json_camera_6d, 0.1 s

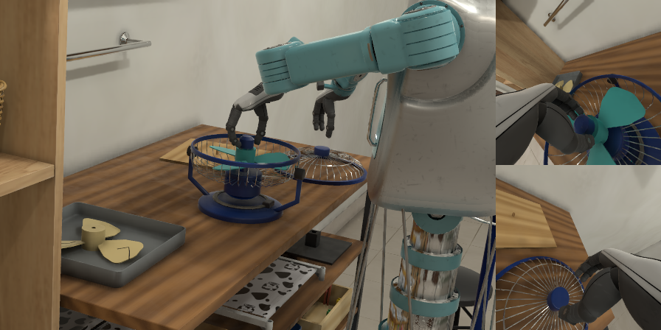R 207 -98 2265, -8 96 28, -29 -30 91, 60, tips 15 9 124, 21 84 125, 4 84 125. L -3 -58 1882, -9 96 28, 86 -6 51, 40, tips 15 -20 124, 21 -75 125, 4 -75 125. Base. Camera 642, 9 -96 -28
{"right": {"position": [0.207, -0.098, 2.265], "rotation": [-0.954, 0.004, -0.301, -0.288, -0.296, 0.911], "gripper": 0.060, "thumb": [0.015, 0.009, 0.124], "index": [0.021, 0.084, 0.125], "middle": [0.004, 0.084, 0.125]}, "left": {"position": [-0.003, -0.058, 1.882], "rotation": [-0.502, -0.284, 0.817, 0.860, -0.064, 0.507], "gripper": 0.040, "thumb": [0.015, -0.020, 0.124], "index": [0.021, -0.075, 0.125], "middle": [0.004, -0.075, 0.125]}, "base": [0.000, 0.000, 0.000]}

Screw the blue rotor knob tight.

{"right": {"position": [0.207, -0.098, 2.265], "rotation": [-0.954, 0.004, -0.301, -0.288, -0.296, 0.911], "gripper": 0.060, "thumb": [0.015, 0.009, 0.124], "index": [0.021, 0.084, 0.125], "middle": [0.004, 0.084, 0.125]}, "left": {"position": [-0.003, -0.058, 1.882], "rotation": [-0.500, -0.284, 0.818, 0.861, -0.063, 0.504], "gripper": 0.034, "thumb": [0.015, -0.025, 0.124], "index": [0.021, -0.071, 0.125], "middle": [0.004, -0.070, 0.125]}, "base": [0.000, 0.000, 0.000]}
